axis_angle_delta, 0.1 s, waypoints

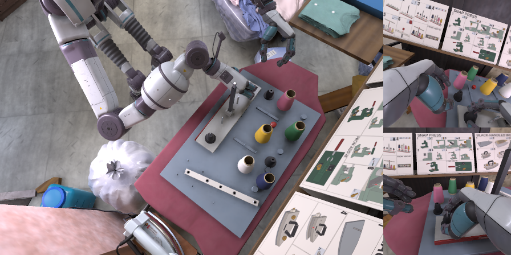R 765 70 857, 26 50 -82, 95 -28 13, 22, tips 22 36 153, 34 77 155, 9 79 155. L 781 185 921, 27 -65 -71, -91 -41 3, 38, tips 21 -29 153, 33 -87 155, 9 -87 154. Base. Camera 978 -394 1736, -28 20 -94, 74 67 -8

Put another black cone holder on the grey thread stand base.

right position: -0.3 -0.3 3.9; rotation: 0.76 0.63 0.17 0.6; gripper: 4.0; thumb: 0.0 -0.8 0.0; index: 0.0 1.0 0.0; middle: 0.0 1.0 0.0
left position: 1.5 -2.4 -1.5; rotation: 0.25 0.12 0.96 9.9; gripper: 3.9; index: 0.1 0.0 0.0
base: 0.0 0.0 0.0
